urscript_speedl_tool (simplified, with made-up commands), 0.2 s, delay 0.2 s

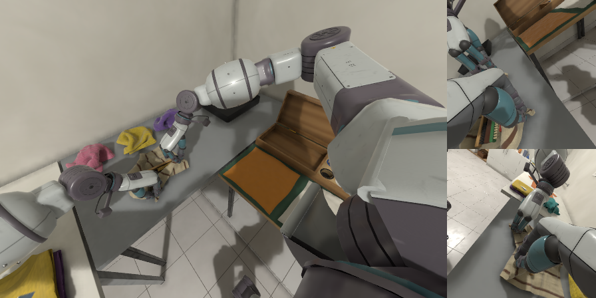R -198 518 412, 0 100 1, -75 0 -66, 0, tips 22 54 153, 31 65 155, 4 61 155. L -286 584 274, -1 100 1, -71 0 -71, 0, tips 19 -47 154, 25 -64 155, 6 -61 155. Base. Head -45 48. Camera 1407, 0 74 67, 100 0 0

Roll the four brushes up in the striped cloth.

right: speedl(in_tool([-0.005, -0.004, -0.004, -0.02, 0.02, 0.00]), a=5)
right: rq_move(254)
right: set_thumb([0.000, 0.000, 0.000])
right: set_index([0.000, 0.000, 0.000])
right: set_middle([0.000, 0.000, 0.000])
left: speedl(in_tool([-0.030, 0.021, -0.067, -0.03, 0.00, -0.07]), a=5)
left: rq_move(255)
left: set_thumb([0.000, 0.000, 0.000])
left: set_index([0.000, 0.000, 0.000])
left: set_middle([0.000, 0.000, 0.000])
set_base([0.000, 0.000, 0.00])
set_head([0.00, 0.00])
